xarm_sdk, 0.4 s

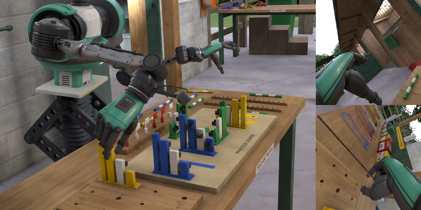R 399 -662 955, -38 5 -93, -27 -96 6, 14, tips 15 26 124, 15 68 125, 6 43 74, -10 40 66, -22 39 60. L 570 318 969, 63 43 -65, -53 -37 -76, 96, tips 15 12 123, 21 -106 124, 4 -106 125, -13 -107 122, -28 -104 102. Base. Camera 757 -1503 1345, -26 92 -30, 96 26 -6
right.set_servo_cartesian([398.6, -662.1, 954.8, 176.1, 22.0, -17.2])
right.set_gripper_position(124)
right.move_thumb(14.7, 26.4, 124.4)
right.move_index(14.9, 67.7, 125.4)
right.move_middle(6.4, 43.3, 73.7)
right.move_ring(-9.9, 39.9, 65.9)
right.move_little(-21.6, 39.4, 59.5)
left.set_servo_cartesian([569.5, 318.1, 968.6, -130.3, -0.4, -55.2])
left.set_gripper_position(850)
left.move_thumb(15.0, 12.0, 123.1)
left.move_index(21.1, -105.7, 124.2)
left.move_middle(4.0, -106.3, 125.3)
left.move_ring(-12.5, -106.9, 121.6)
left.move_little(-28.1, -104.4, 102.2)
base.move(0.0, 0.0, 0.0)

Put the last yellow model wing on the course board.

right.set_servo_cartesian([399.2, -662.6, 954.4, 176.1, 22.0, -17.1])
right.set_gripper_position(123)
right.move_thumb(14.9, 26.1, 123.9)
right.move_index(14.6, 67.2, 125.4)
right.move_middle(6.3, 43.4, 74.0)
right.move_ring(-9.9, 39.9, 66.0)
right.move_little(-21.5, 39.1, 59.4)
left.set_servo_cartesian([569.9, 317.6, 968.5, -130.4, -0.4, -55.1])
left.move_middle(4.0, -106.2, 125.3)
base.move(-13.1, 24.6, -0.1)
